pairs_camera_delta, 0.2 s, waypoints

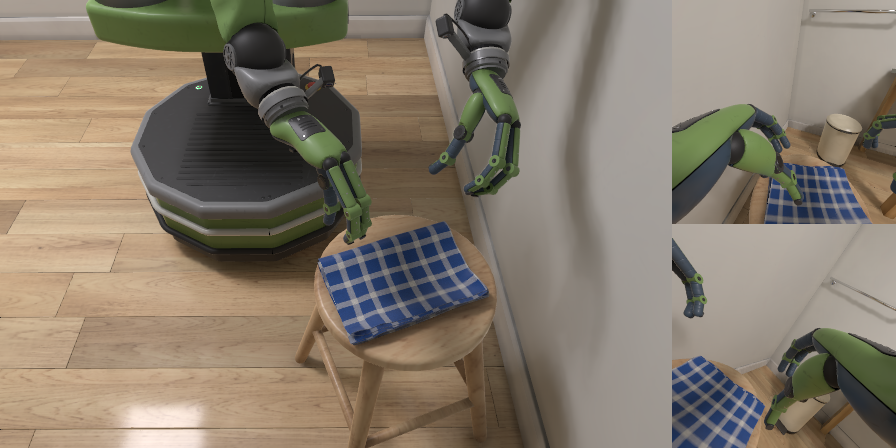R 6 -2 668, 22 88 43, 46 29 -84, 61, tips 15 3 145, 23 79 144, 6 79 144. L 171 -70 717, -43 87 25, -56 -48 67, 60, tips 15 -3 145, 23 -78 144, 6 -78 144. Camera 1105, 0 -67 -74

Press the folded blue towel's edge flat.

R: position x=-2 y=-8 z=+3 rotation rx=+0.3 ry=-0.2 rz=+0.2 thumb thumb_x=+0 thumb_y=+0 thumb_z=+0 index index_x=+0 index_y=+0 index_z=+0 middle middle_x=+0 middle_y=+0 middle_z=+0 | L: position x=+0 y=+0 z=+0 grip=-1 thumb thumb_x=+0 thumb_y=+1 thumb_z=+0 index index_x=+0 index_y=+0 index_z=+0 middle middle_x=+0 middle_y=-1 middle_z=+0
